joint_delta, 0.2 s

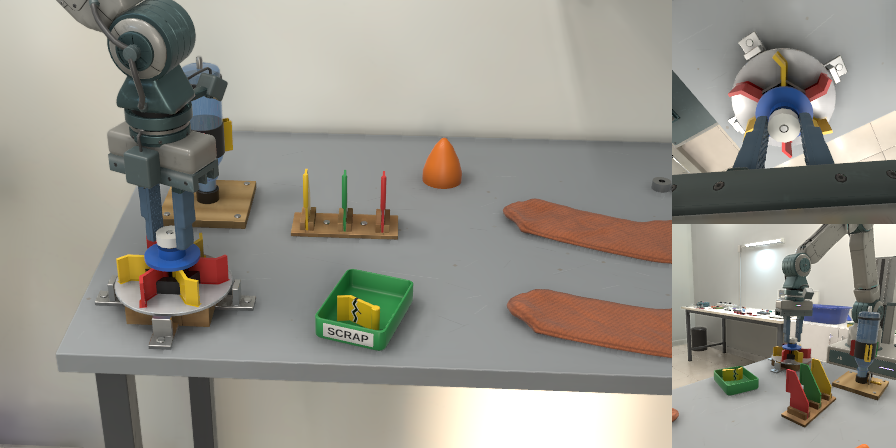R joints 8 18 -5 112 2 49 101, 497 -94 93, 1 0 -100, 91 -42 1, 30. Torso joints 376. Camera 751 -1093 678, -6 87 -49, 100 7 0

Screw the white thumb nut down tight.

R478504473496513506659470
